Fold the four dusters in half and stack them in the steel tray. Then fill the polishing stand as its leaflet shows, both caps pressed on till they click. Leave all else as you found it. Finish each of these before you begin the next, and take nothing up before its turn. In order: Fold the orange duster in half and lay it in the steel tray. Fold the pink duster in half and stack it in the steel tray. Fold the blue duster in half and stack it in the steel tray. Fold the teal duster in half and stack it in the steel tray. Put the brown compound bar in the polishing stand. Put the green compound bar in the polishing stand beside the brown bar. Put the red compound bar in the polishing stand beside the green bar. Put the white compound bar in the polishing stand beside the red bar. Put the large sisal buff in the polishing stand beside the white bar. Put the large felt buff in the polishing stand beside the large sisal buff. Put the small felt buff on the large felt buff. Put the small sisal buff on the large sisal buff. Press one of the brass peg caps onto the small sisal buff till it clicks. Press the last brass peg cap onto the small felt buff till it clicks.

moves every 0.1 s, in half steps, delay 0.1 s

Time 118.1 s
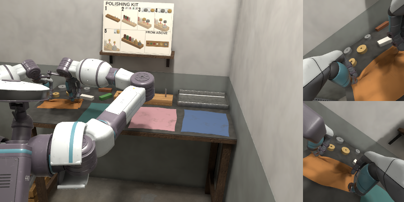C525 R391678639500600500512500599032t522532653i530584654m506584654e495628567 L346687655499600500489500401000t521451653i530435655m505435653e263649547

hold
hold
R501502503t500501500i500499500m500499500
R504504506t500505500i500495500m500496500
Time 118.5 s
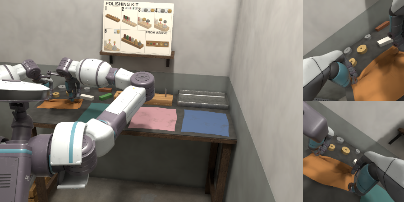C525 R390678639500600500512500599032t522532653i530584654m506584654e495628567 L346687655499600500489500401000t521451653i530435655m505435653e263649547

R503508511t500508500i500492500m500492500
R504510513t500510500i500490500m500490500
R504514513501498498500t500501500i500498500m500500501
R504516513t500505499i500496499m500499500
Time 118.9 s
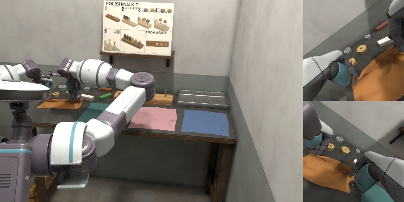C525 R391679641500600500511501599014t522540653i530575655m506576654e495629567 L346687655499600500489500401000t521451653i530435655m505435653e263649547

R503518508t500499500i500499500m500499500
R502518505t500503500i500496500m500495499
R503520504t500502501i500497501m500495500
R501522503t500503500i500497500m500496500
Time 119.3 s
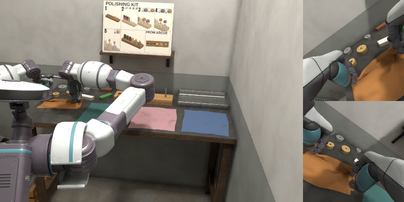C525 R392683643500600500511500599011t522542653i530573654m506574654e494630568 L346687655499600500489500401000t521451653i530435655m505435653e263649547

R502522501m500499500
R500518500t501511497i500492498m500497499
R500514500t499500500i500499500m499500500e502512501
R500510500t500506498i500496498m500498499e502512501
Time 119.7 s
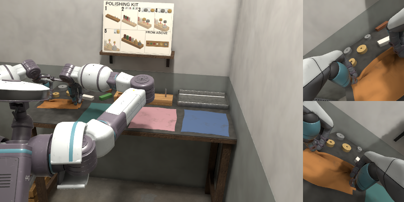C525 R392687643500600500511500599000t522548652i530567654m506571654e495632568 L346687655499600500489500401000t521451653i530435655m505435653e263649547

Rt499496502i500504501m500500501
Rt500498501
hold
hold
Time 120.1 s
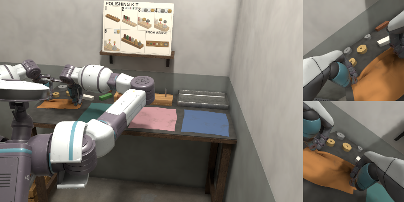C525 R392688643500600500511500599004t521546653i530570655m506571655e495633568 L346687655499600500489500401000t521451653i530435655m505435653e263648547

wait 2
R500502500
R500504500
hold
R500504496
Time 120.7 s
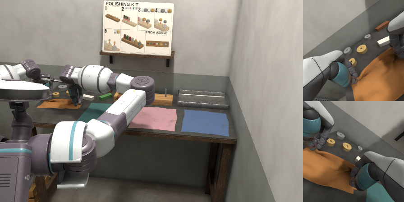C525 R392689643500600500511500599005t522546653i530570655m506571655e495633568 L346687655499600500489500401000t521451653i530435655m505435653e263648547

R500504491
R499502488
R500502487
R500502487
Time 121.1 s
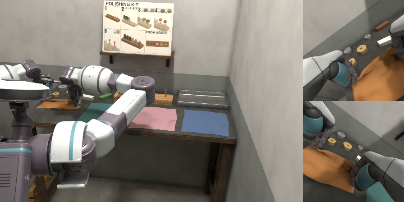C525 R392689641500600500511500599004t522546653i530571655m506571655e496633568 L346687655499600500489500401000t521451653i530435655m505435653e263648547

R500502487
R500502487t500499501
R500502487
R500504487t500499500
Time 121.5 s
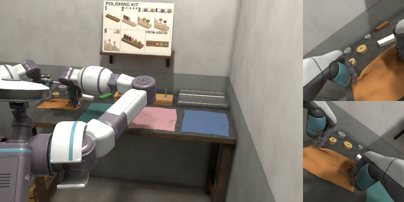C525 R392689638500600500511500599005t521545653i530571655m506571655e497633567 L346687655499600500489500401000t521451653i530435655m505435653e263648547

R500504487
R498502486i500498499
R498504486
R499504488
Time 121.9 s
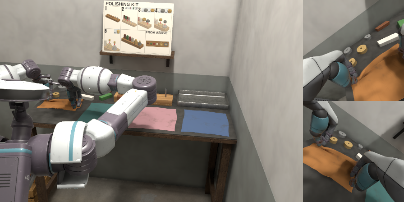C525 R392689635500600500511500599006t521545653i530571655m506571655e497633567 L346687655499600500489500401000t521451653i530435655m505435653e263648547

R499502488
R500502491
R500502496
Ri500499500
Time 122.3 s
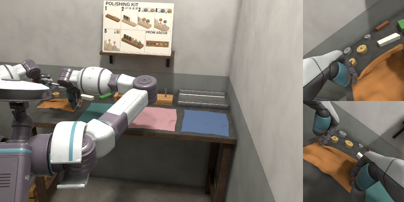C525 R392689633500600500511500599005t521545653i530570654m506571655e498632566 L346687655499600500489500401000t521451653i530435655m505435653e263648547

hold
R500500500
R500494500
R499484502
R500470504
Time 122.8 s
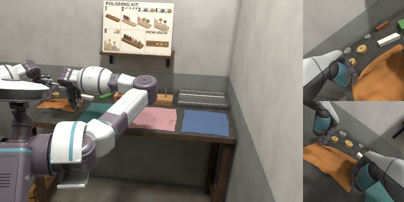C525 R392689633500600500511500599005t521545653i530570654m506571655e498632566 L346687655499600500489500401000t521451653i530435655m505435653e263648547

R501460507500502500500i500501500
R502460517
R503462529e492492503
R503470533
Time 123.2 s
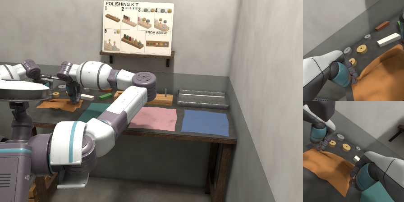C525 R392681636500600500512500599005t521545653i530570654m506571655e497628566 L346686655499600500489500401000t521451653i530435655m505435653e263648547

R503482529
R502490519
hold
hold
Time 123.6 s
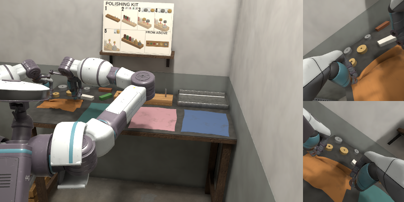C525 R393677641500600500512500599005t521545653i530571654m506571655e495627567 L346686655499600500489500401000t521451653i530435655m505435653e263649547

hold
R500500500
R501500498499500502500
R502500496500500504500
R503500495498500508500
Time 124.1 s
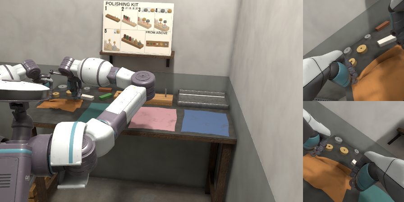C525 R393677641499600500512500599005t521545653i530571654m506571655e496627566 L346687655499600500489500401000t521451653i530435655m505435653e263649547

R504502493497498510500
R506504492497498514500
R507508490496500516500
R506512492495500518500
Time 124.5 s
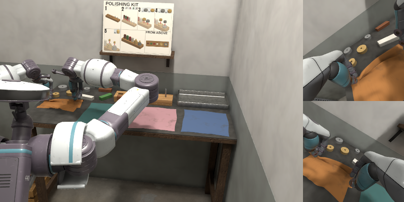C525 R393678639491600498511503599005t521545653i530571654m506571655e500629565 L346687655500600500489500401000t521451653i530435655m505435653e263649547

R505514494495498518500
R505516496497498519500
R505516498497500519500
R504522497497500514500e523532490
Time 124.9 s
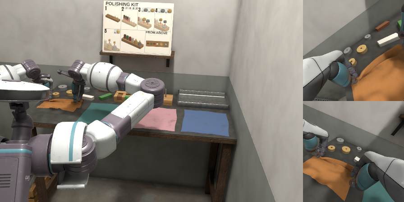C525 R394681638478597495509507599005t521545653i530571654m506571655e506634562 L346687655500600500489500401000t521451653i530435655m505435653e263649547

R501530498
R500532500499500502500
R499526502
R499516502
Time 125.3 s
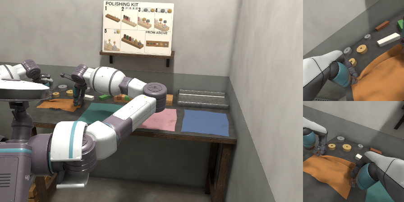C525 R394686637473596494509509599005t521545653i530571654m506571655e509639561 L346687655499600500489500401000t521451653i530435655m505435653e263648547

hold
R501502498
hold
hold
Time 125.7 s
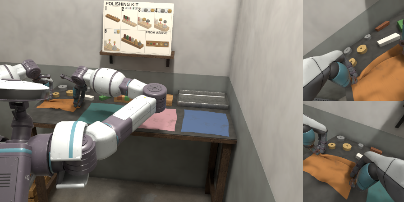C525 R394688637473596494509508599005t521545653i530571654m506571655e509640561 L346687655499600500489500401000t521451653i530435655m505435653e263648547

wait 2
R500502500
R500504500
hold
R499502502
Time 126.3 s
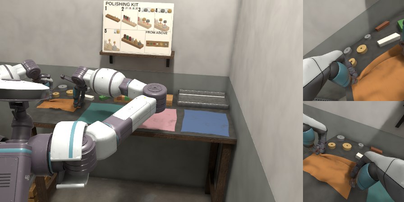C525 R394688637473596494509509599005t521545653i530571654m506570655e509640561 L346687655499600500489500401000t521451653i530435655m505435653e263648547

R498502499
R498502499
R500502500m500501500
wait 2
R499502497
R498502490
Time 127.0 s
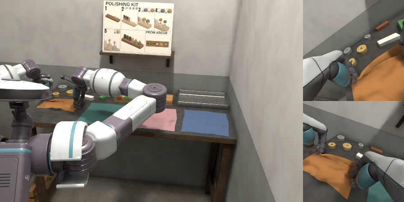C525 R394689637473596494509508599005t521545653i530571654m506570654e509640561 L346687655499600500489500401000t521451653i530435655m505435653e263648547

R498502486
R498502486
R498502486
R498502486
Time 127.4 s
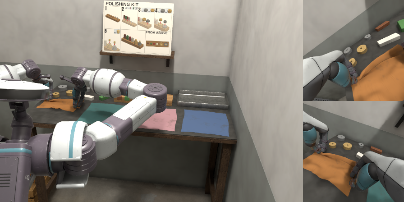C525 R393689635473596494509508599006t521545653i530571654m506572655e510639560 L346687655499600500489500401000t521451653i530435655m505435653e263648547

R498502486
R497502485m500499500
R498500483
R498500483m500498500
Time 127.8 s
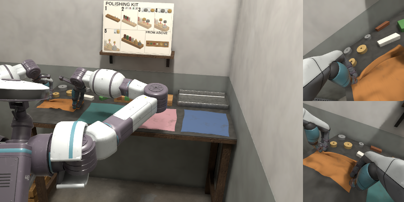C525 R393689632473596494509508599006t521545653i530571654m506572655e511639560 L346687655499600500489500401000t521451653i530435655m505435653e263648547

R498502486
R497500487
R498500486
R497502485
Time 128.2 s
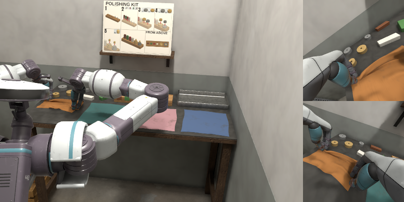C525 R393688629473596494509508599006t521545653i530571654m506571655e512638559 L346687655499600500489500401000t521451653i530435655m505435653e263648547

R498502486
R498500486
R499500488
hold
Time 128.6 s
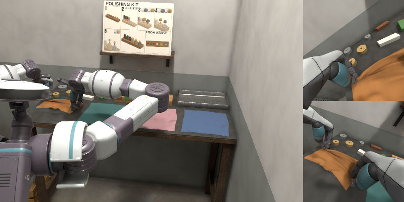C525 R392688626473596494509508599005t521545653i530571654m506570655e512638558 L346687655499600500489500401000t521451653i530435655m505435653e263648547

Rm500501500
hold
hold
R500492500501500498500
R501482503503500495500
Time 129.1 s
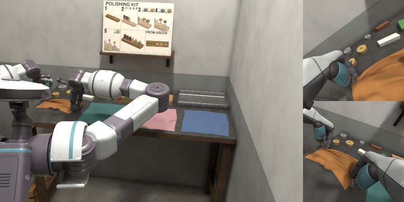C525 R392688625473596494509509599006t521545653i530571654m506571655e512638558 L346687655499600500489500401000t521451653i530435655m505435653e263648547

R500472504502500492500
R499468511504500488500
R498466521506502485500
R498468530504502484500e467474517
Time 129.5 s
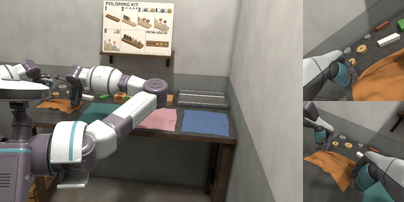C525 R393683627480598497510505599006t521545653i530571654m506571655e510633559 L346687655499600500489500401000t521451653i530435655m505435653e263648547

R498474539504500484500e463482519
R499482542505500487500
R497488537505502489500
R498490526504502493500
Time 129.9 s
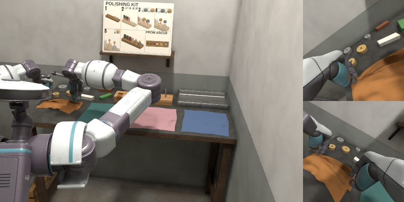C525 R393678636490600499511502599006t521545653i530571654m506571655e503629563 L346687655499600500489500401000t521451653i530435655m505435653e263648547

R500498513502500496500
hold
hold
R500500500
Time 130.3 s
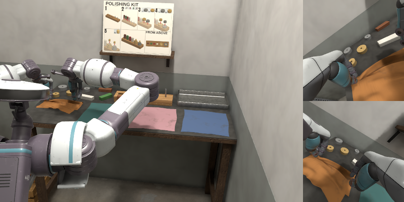C525 R393677638493600501511500599006t521545653i530571654m506571655e500627564 L346687655499600500489500401000t521451653i530435655m505435653e263648547

Rt500498500i500502500m500502500
R498500504t500495500i500506500m500506500
R500500509499500497500t500491500i500509500m500509500
R499502515t500489500i500511500m500511500
R497504519500500496500t500488500i500511500m500511500
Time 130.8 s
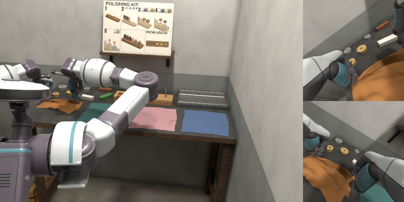C525 R393677640494600500511500599019t521539653i530577654m506578654e499627564 L346687655499600500489500401000t521451653i530435655m505435653e263648547

R496506521500500496500t500489500i500511500m500511500
R497506523500500496500t500490500i500510500m500510500
R498508521500500496500
R498510517501500494500e484508510
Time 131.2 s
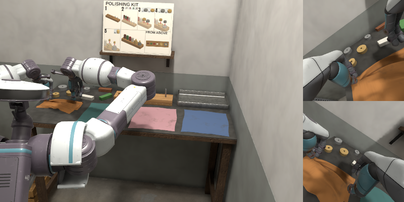C525 R393678644497600500511500599045t521526653i530591654m506591654e496626566 L346687655499600500489500401000t521451653i530435655m505435653e263648547

R496512512e486510509
R498514508501500498500
R501516507
R501516507
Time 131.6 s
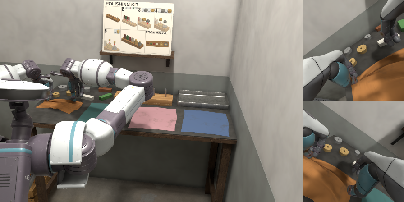C525 R392681647500600500511500599049t521523653i530593654m506593655e493628568 L346687655499600500489500401000t521451653i530435655m505435653e263648547

R500520504
R499522502
R499522502
R499520502
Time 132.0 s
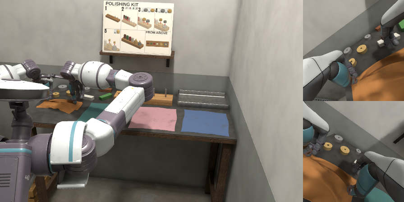C525 R392685648500600500511500599049t521523653i530593654m506593655e493629568 L346687655499600500489500401000t521451653i530435655m505435653e263648547

R499516502
R500512500
hold
hold
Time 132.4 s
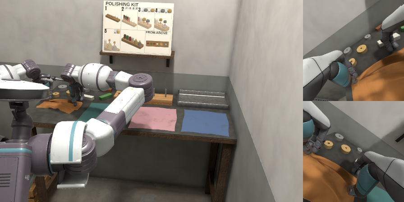C525 R392688648500600500511500599049t521523653i530593654m506593655e493630568 L346687655499600500489500401000t521451653i530435655m505435653e263648547

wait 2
R500502500
R500504500
R500506500
hold
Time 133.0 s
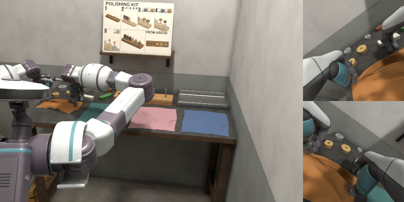C525 R392689648500600500511500599049t521523653i530593654m506593655e493631568 L346687655499600500489500401000t521451653i530435655m505435653e263648547

R500504500
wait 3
Rt500499500
R500502500
R500504500
hold
R502506501
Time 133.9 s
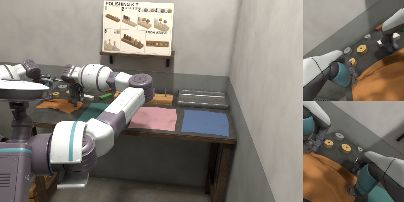C525 R392690648500600500511500599049t521524653i530593654m506593655e493631568 L346687655499600500489500401000t521451653i530435655m505435653e263648547

hold
Rt501499500
R500504500
hold
Rt500500501i500499500m500498500
R499504502t500504500i500496500m500495500
R501504503m500495500
R500506504t500505500i500496500m500495500
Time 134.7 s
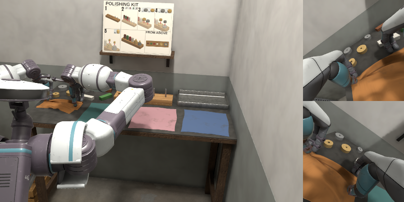C525 R392690648500600500511500599046t521524653i530590654m506590655e493631568 L346686655499600500489500401000t521451653i530435655m505435653e263648547

R502504505i500496500m500495500
R502504505t500501500i500496500m500495500
R502506505i500496500m500495500
R502504505i500496500m500495500
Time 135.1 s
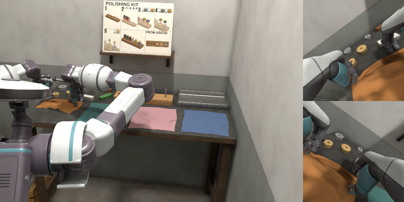C525 R392690649500600500511500599040t521525653i530586654m506584655e493631569 L346687655499600500489500401000t521451653i530435655m505435653e263648547

R502504505i500496500m500495500
R501504507t500501500i500496500m500495500
Ri500496500m500495500
Ri500496500m500495500
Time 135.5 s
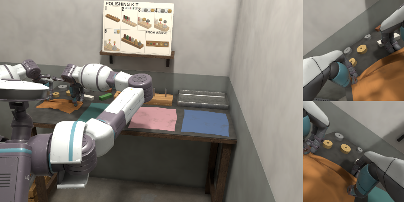C525 R392690650500600500511500599036t521523654i530581654m506578655e493631569 L346686655499600500489500401000t521451653i530435655m505435653e263648547

Ri500496500m500495500
Ri500496501m500495500
Ri500496501m500495500
Ri500495500m500495500
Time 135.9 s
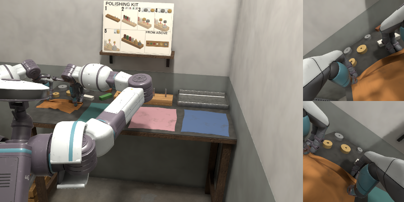C525 R392690650500600500511500599031t521523654i530576655m506572655e492631569 L346686655499600500489500401000t521451653i530435655m505435653e263648547

Ri500493500m500495500
Ri500493500m500494500
Ri500493500m500494500
R501506503i500492499m500494499
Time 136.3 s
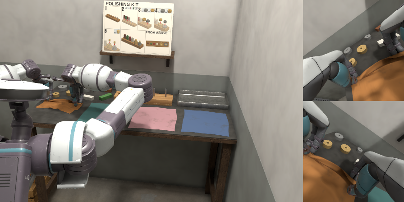C525 R392690650500600500511500599024t521523654i530569655m506565655e492631569 L346686655499600500489500401000t521451653i530435655m505435653e263648547

Ri500493499
Rt501514499i500494498
Rt502523496i499491496m500496498
R501504503501500498500t502530494i499487494m501493497
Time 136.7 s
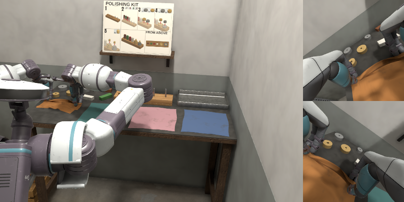C525 R392690650500600500511500599014t521526654i530560654m506561654e492631569 L346686655499600500489500401000t521451653i530435655m505435653e263648547

Rt502524494
Ri500490496
hold
Rt501519495i499490496
